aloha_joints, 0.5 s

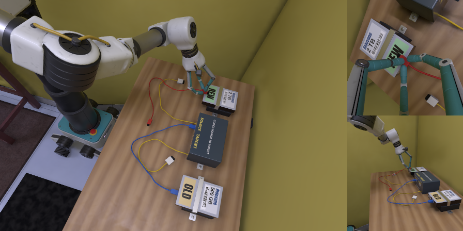R joints 70 1 -106 75 47 -66 -94, 653 152 88, 42 3 -91, -90 -6 -42, 9, tips 0 -9 197, 13 4 198, -11 3 199. Torso joints 524. Camera 661 -392 781, -10 47 -87, 93 35 8
[1.227, 0.014, -1.852, 1.314, 0.822, -1.152, -1.634, 0.05, 0.000, -0.009, 0.197, 0.013, 0.004, 0.198, -0.011, 0.003, 0.199, 0.524]

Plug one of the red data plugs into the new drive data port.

[1.222, -0.037, -1.823, 1.180, 0.963, -1.134, -1.776, 0.00, 0.000, -0.012, 0.198, 0.009, 0.005, 0.198, -0.007, 0.004, 0.198, 0.524]
